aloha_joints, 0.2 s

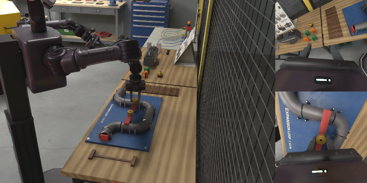R joints 107 37 -120 99 -68 10 -92, 493 -185 87, 0 0 -100, 89 -46 0, 33. L joints 72 90 -70 113 -42 6 -128, 556 333 237, 66 -39 -64, -73 -54 -42, 67. Torso joints 743. Base. Camera -247 -1292 818, 50 74 -45, 83 -55 2
[1.252, 1.572, -1.217, 1.966, -0.729, 0.111, -2.229, 0.61, 1.860, 0.642, -2.102, 1.728, -1.182, 0.167, -1.600, 0.30, 0.743, 0.000, 0.000, 0.000]

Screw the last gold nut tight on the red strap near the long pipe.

[1.252, 1.572, -1.217, 1.966, -0.729, 0.111, -2.229, 0.61, 1.858, 0.642, -2.103, 1.726, -1.180, 0.166, -1.600, 0.01, 0.743, 0.000, 0.000, 0.000]
